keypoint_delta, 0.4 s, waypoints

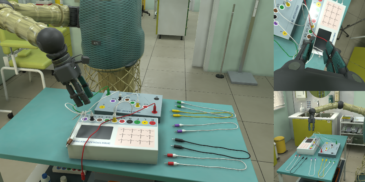R -189 452 769, 39 92 -2, -6 0 -100, 36. Camera 664, 1 48 88, 100 -2 0

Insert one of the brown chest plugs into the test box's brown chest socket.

R510508458430514522484513532
